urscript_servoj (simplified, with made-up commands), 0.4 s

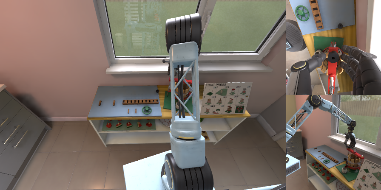R joints 11 40 -20 84 15 59 -6, 750 -305 284, 0 0 -100, 88 -48 0, 45, tips 0 -35 176, 30 33 178, 0 33 178, -30 33 178. Torso joints 506. Camera 17 180 918, 66 -19 -72, -28 -96 0
servoj([0.1840, 0.6936, -0.3572, 1.4693, 0.2651, 1.0296, -0.1031])
rq_move(180)
set_thumb([0.000, -0.035, 0.176])
set_index([0.030, 0.033, 0.178])
set_middle([0.000, 0.033, 0.178])
set_ring([-0.030, 0.033, 0.178])
set_torso([0.506])

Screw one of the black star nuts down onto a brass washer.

servoj([0.2831, 0.6742, -0.2012, 1.4735, 0.1444, 1.0101, -0.7532])
set_thumb([0.000, -0.036, 0.176])
set_middle([0.000, 0.034, 0.178])
set_torso([0.507])
